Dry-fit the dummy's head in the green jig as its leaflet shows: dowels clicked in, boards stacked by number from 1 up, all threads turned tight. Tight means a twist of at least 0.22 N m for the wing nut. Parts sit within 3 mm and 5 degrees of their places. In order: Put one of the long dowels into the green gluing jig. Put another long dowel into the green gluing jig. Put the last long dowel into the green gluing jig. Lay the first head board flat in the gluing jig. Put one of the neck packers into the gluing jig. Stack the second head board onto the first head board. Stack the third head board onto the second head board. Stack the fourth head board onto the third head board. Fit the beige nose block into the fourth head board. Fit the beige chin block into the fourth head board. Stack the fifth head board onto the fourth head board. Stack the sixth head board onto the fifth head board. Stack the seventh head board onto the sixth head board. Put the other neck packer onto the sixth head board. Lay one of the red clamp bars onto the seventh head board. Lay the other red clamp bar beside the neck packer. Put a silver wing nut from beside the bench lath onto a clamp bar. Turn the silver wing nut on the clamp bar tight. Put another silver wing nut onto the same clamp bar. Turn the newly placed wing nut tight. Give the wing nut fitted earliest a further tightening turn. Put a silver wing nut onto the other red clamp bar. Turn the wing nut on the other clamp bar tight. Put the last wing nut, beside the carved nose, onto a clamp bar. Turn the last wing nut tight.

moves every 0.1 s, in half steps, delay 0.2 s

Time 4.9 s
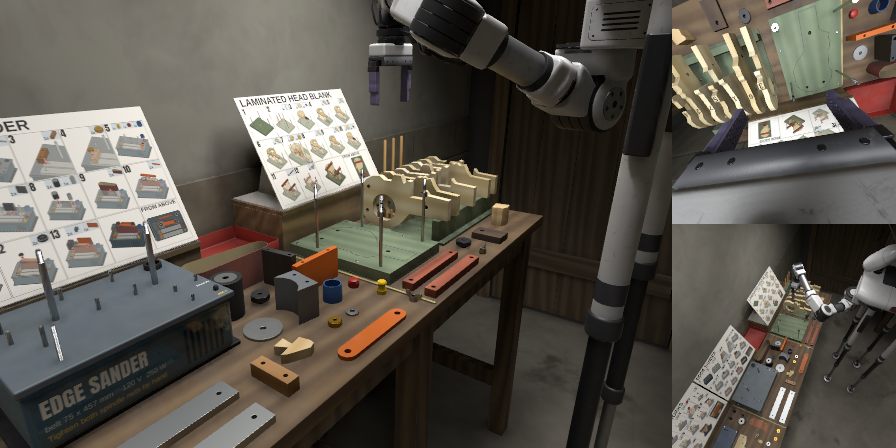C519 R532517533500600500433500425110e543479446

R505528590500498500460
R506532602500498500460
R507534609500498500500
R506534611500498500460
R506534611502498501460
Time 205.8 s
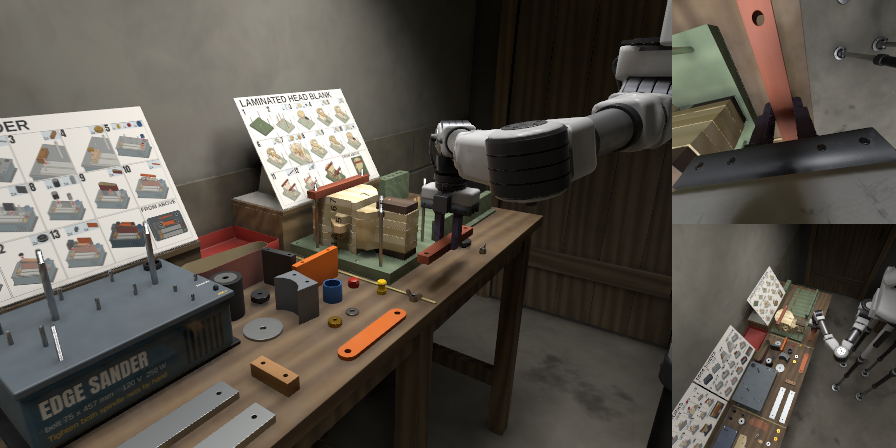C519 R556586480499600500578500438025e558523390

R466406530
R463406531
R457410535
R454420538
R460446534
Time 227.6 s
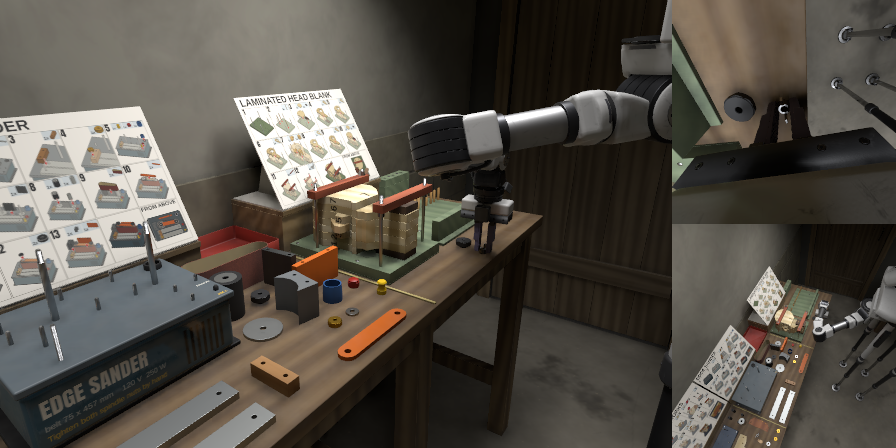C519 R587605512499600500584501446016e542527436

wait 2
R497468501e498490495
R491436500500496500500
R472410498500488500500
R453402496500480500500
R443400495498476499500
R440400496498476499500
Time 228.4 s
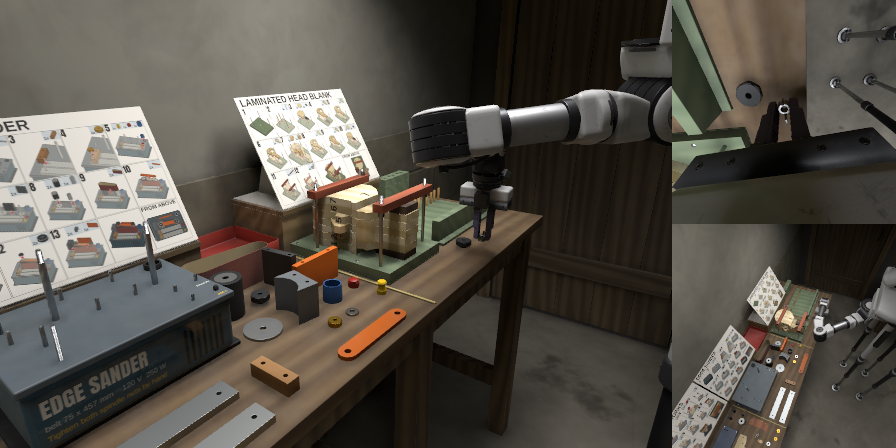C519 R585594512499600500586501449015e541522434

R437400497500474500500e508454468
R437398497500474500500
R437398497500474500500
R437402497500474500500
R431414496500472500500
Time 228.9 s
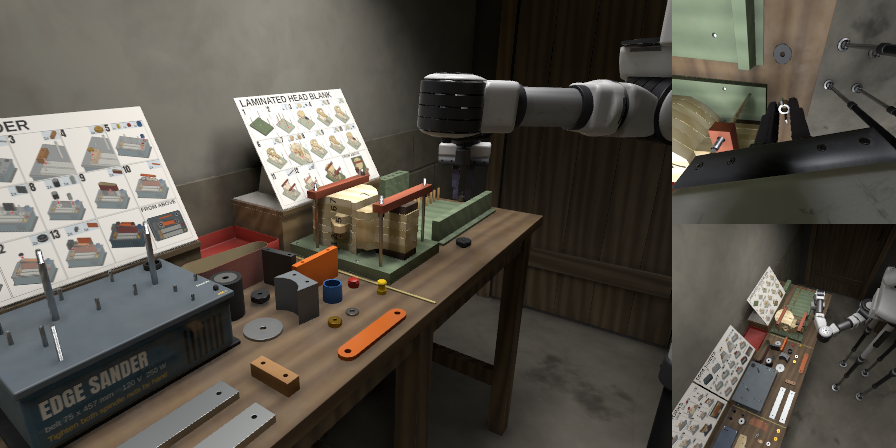C519 R570568511500600500595500468015e543508424

R420432496500468500500
R408460494500462500500
R394482495499456502500
R386500493499454502500
R382504493499452502500
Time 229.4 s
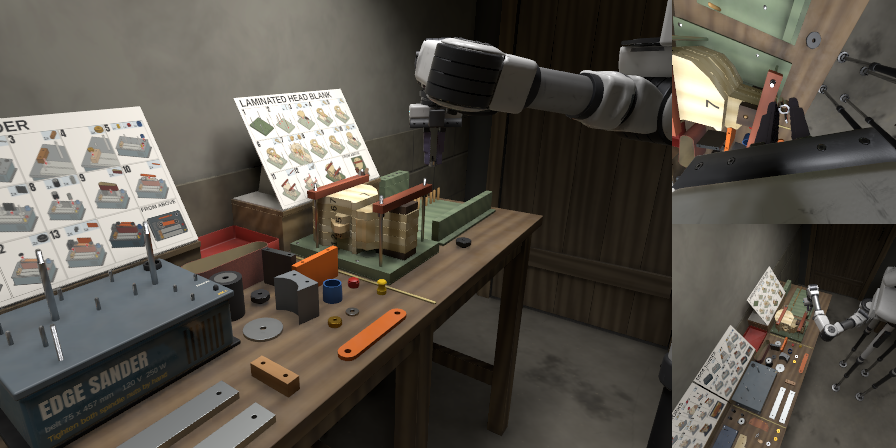C519 R551548510500600501600500495015e545499419

R382508493500452500500
R381506495500450500500
R381502495501450503500
R381498495500452504500
R382494493501452503500
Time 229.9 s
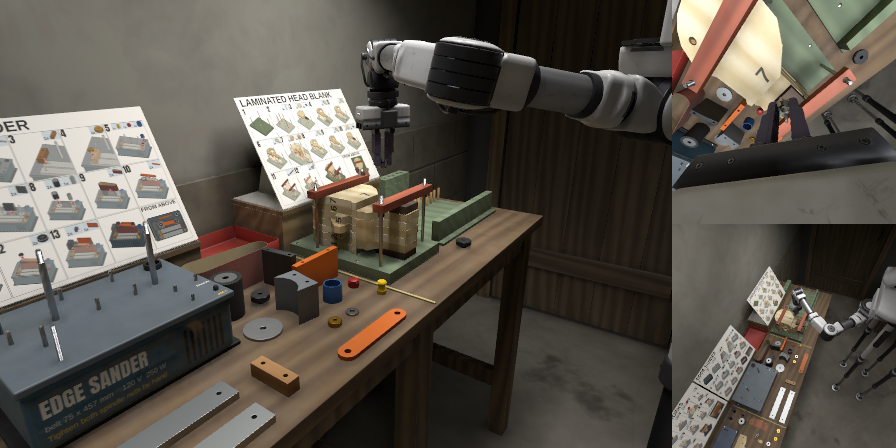C519 R522549508501600500593499536015e545499421

R385494495499452502500
R401502495499460502500
R422514497499468502500
R454530498501482503500
R480540500
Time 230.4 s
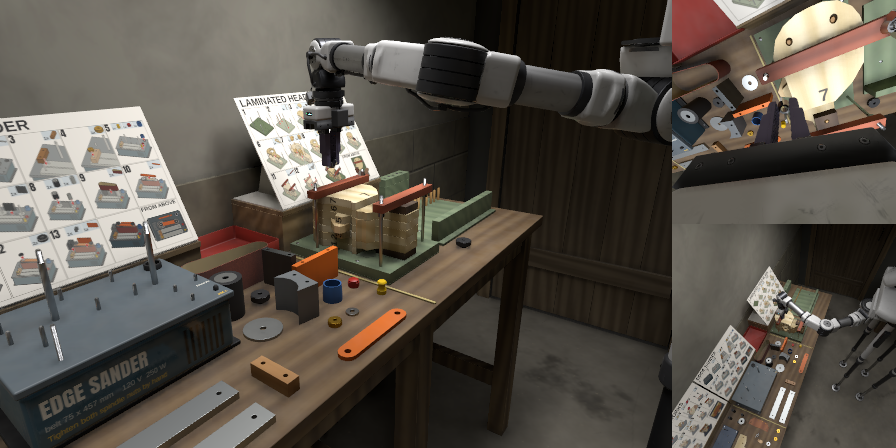C519 R493548506500600500571500570015e543498431

R496532503
R501514503500500500500
hold
R500500500
hold
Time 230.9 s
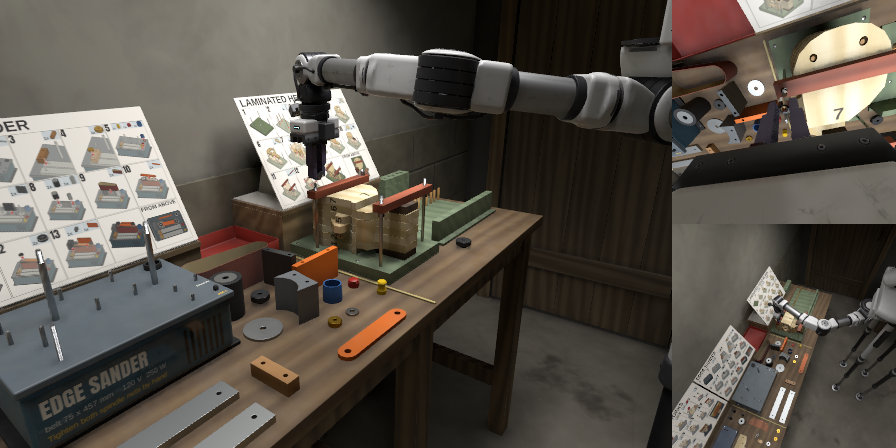C519 R487554506499600500565500576015e542502434

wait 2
R495508506
R490516513
R492520512
R497518507
R497518501
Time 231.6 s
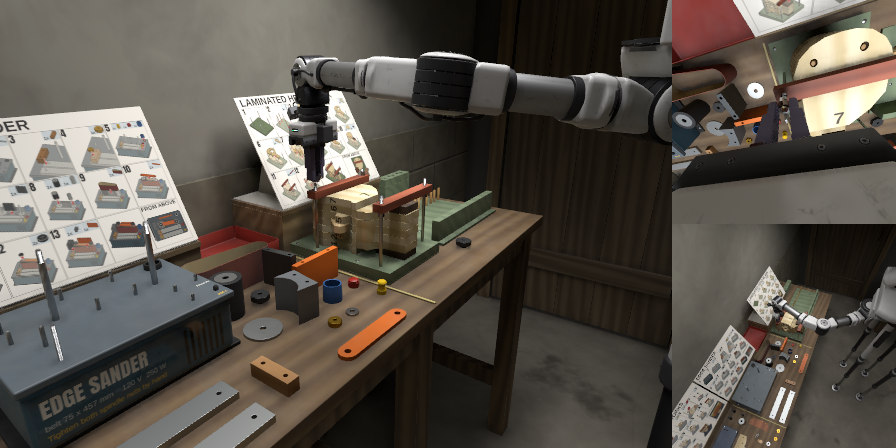C519 R486556508500600500565500576015e541503435

R500520500
R500518500
R500514500
hold
hold
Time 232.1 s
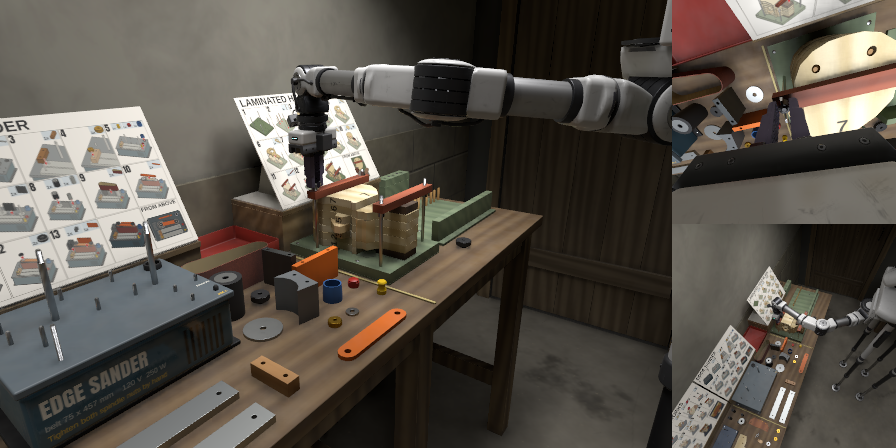C519 R486560508499600500565500576015e541505436

R501506498498548499500
R501504498498598499500
R501504498498626499500
R499504497498630499500
R499504497498630499500
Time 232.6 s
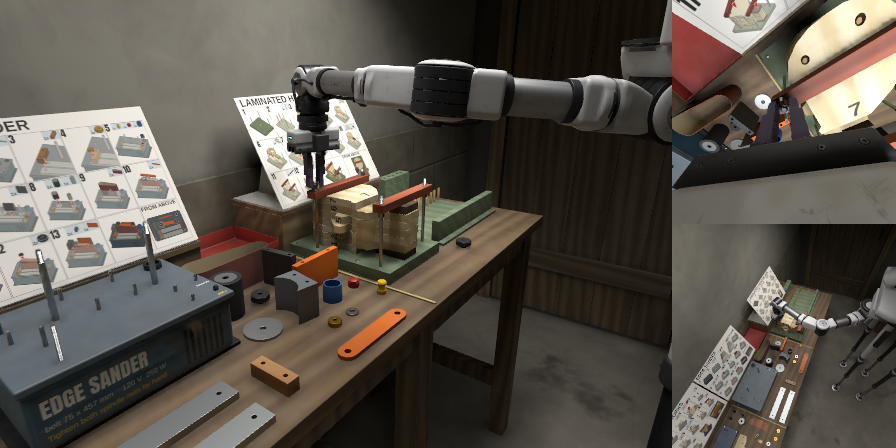C519 R486560508499600500591501542015e541505436

R499504497500620500524
R499504497500578500500
R496504498500534500500
R498502499
hold
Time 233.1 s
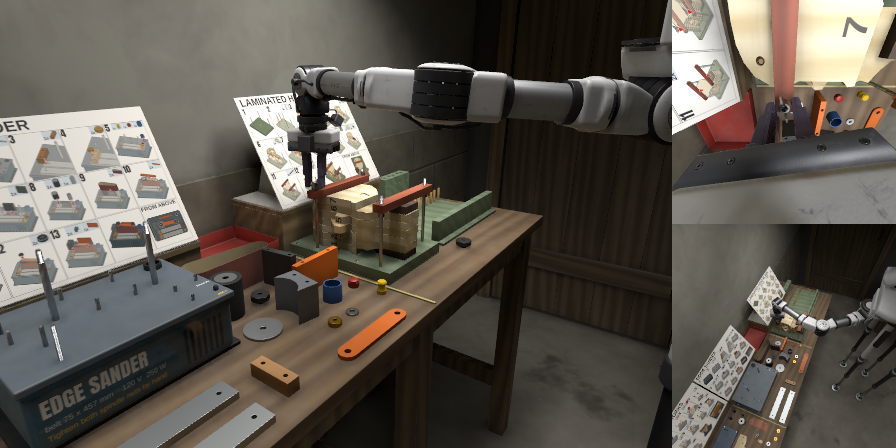C519 R486561508499600501589501455029e541506436

hold
R497498496500498500500
R480494486500490500500
R464492474500480500500
R455494479500474500500
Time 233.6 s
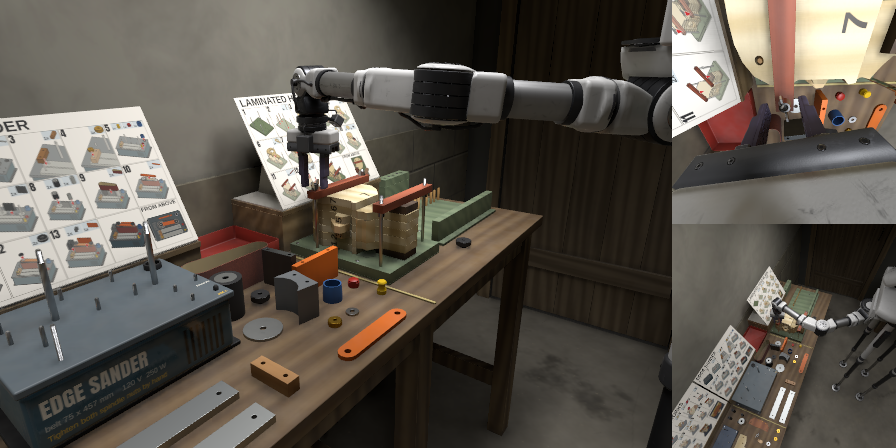C519 R485561508499600501589501455039e541506436

R459498494500472500500
R466500515499472502500
R475500530499472502500
R491500542499474502500
R506500545500474500500
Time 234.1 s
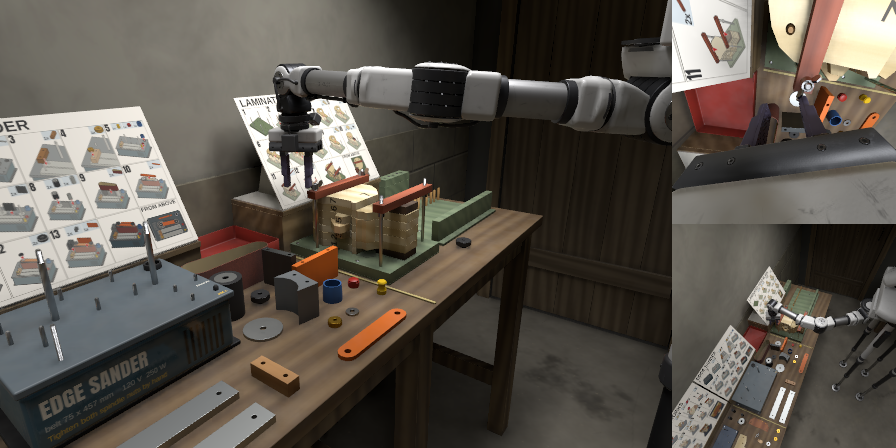C519 R475559506499600500597501476040e541506442

R521500536500474500500
R531500523500472500500
R538500500500472500500
R537498482502472501500
R532498464502474501500e501502432
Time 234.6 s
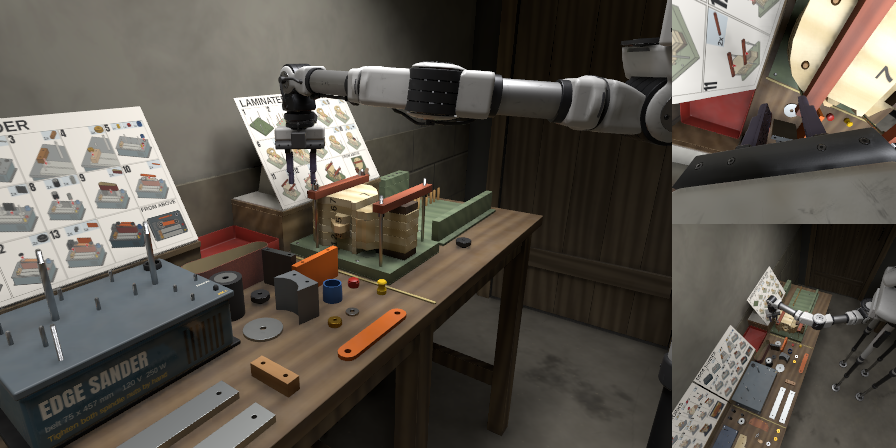C519 R479560514499600500600501500039e541506449

R521498450500474500500e501506436
R505500443499472497500e502504448
R488500446501472498500
R474502461500474500500
R465502481498474499500
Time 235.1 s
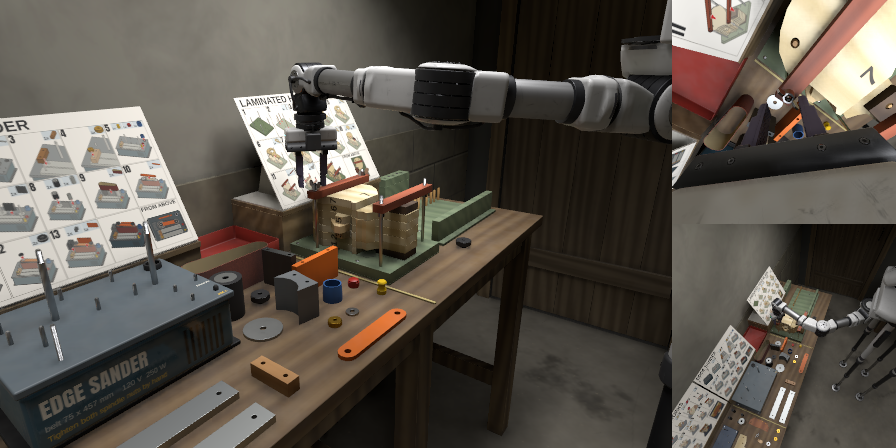C519 R484559504499600500597501524040e541506434

R463500505498472499500
R464500521500472500500
R476500537499474502500
R489500541499474502500
R507500541500474500500
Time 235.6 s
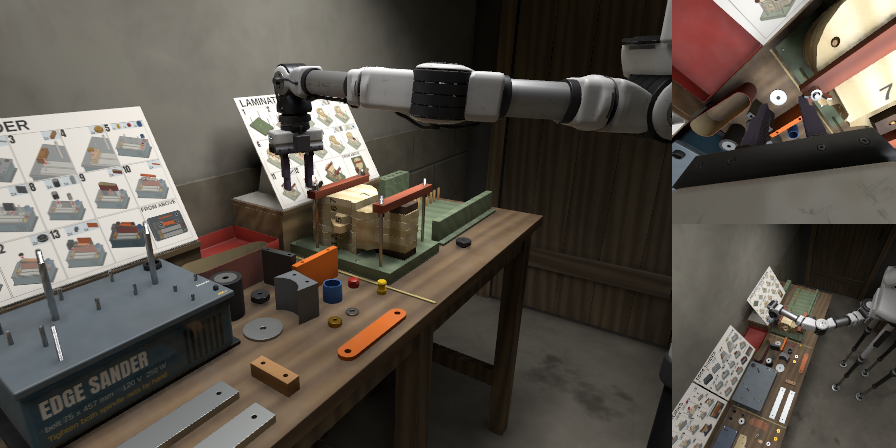C519 R476559502500600500589500546040e541506438

R522500528500472500500
R539500512502472501500
R548500496502474501500
R549500476500474500500
R541500464500474500500
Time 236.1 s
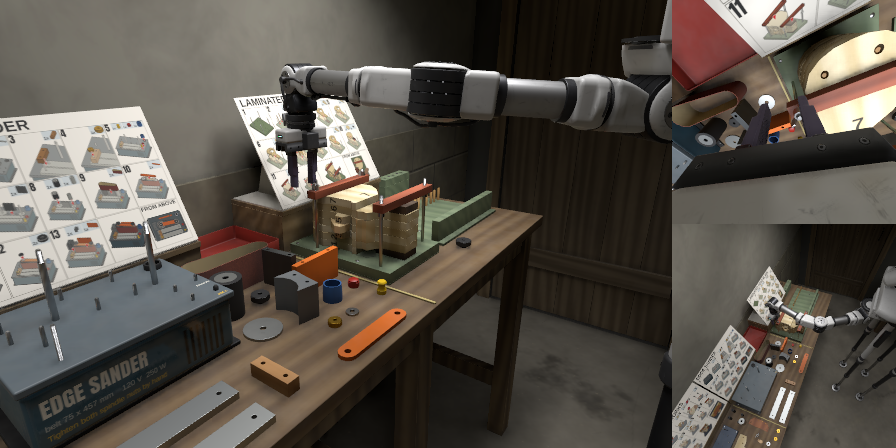C519 R480560509499600500575501566039e541506443

R527500453501472498500
R509500453501472498500
R487500461501472498500
R473500474498474499500
R459500489498474499500
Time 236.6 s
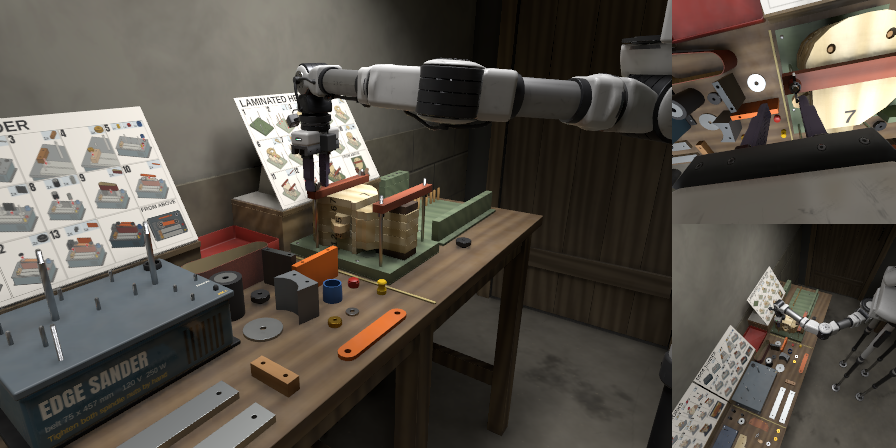C519 R487560500499600501557500582040e542505428

R455500506500474500500
R463500522499472502500
R476500533499472502500
R497500539499472502500
R514500535500474500500
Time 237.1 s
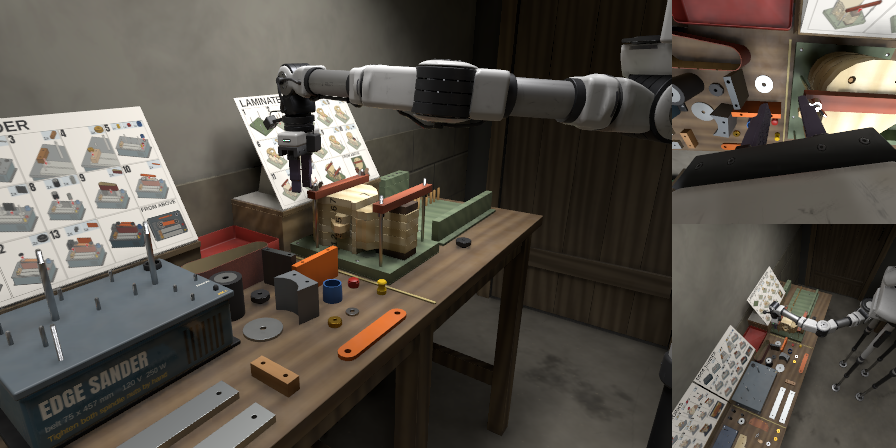C519 R478559500500600500536500593039e541505434

R535500523500474500500
R545500512502474501500
R534500503502484501500
R517500501500494500500
hold
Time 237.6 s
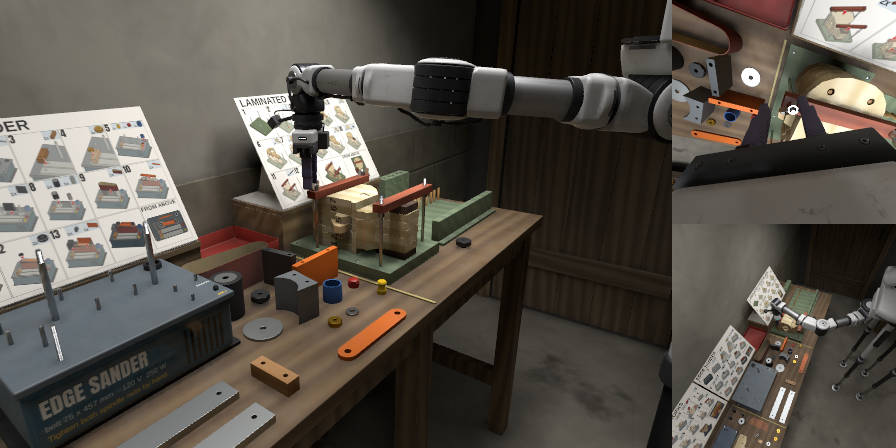C519 R484560506499600500514500599039e541505436

hold
R501504507
R502508514500500500460
R500508513
hold
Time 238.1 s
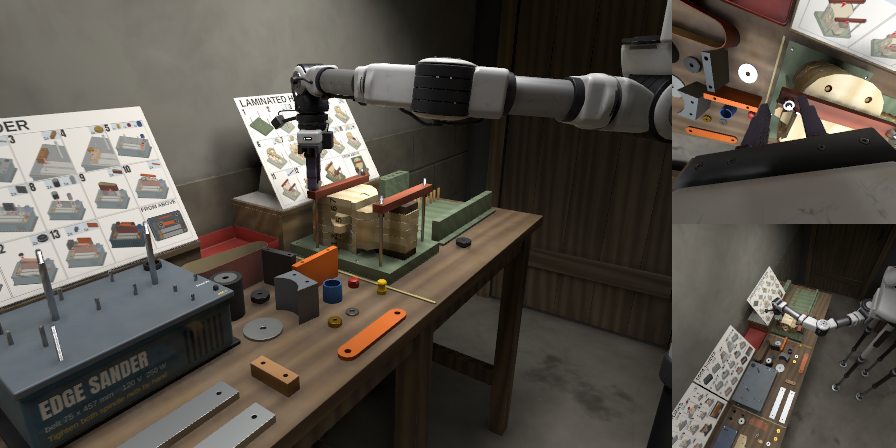C519 R485560507499600500513500599039e541505435

R500500500
hold
hold
R500500500500508500500
R500500500500544500500
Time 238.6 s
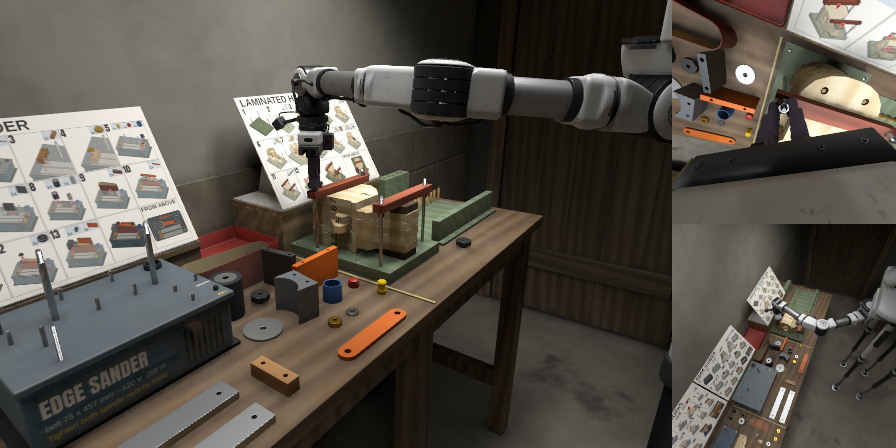C519 R486561508499600500513500599014e541505436

R500500500500582500500
R500500500500606500500
R500500500498610499500
R500500500498610499500
R500500500498610499500
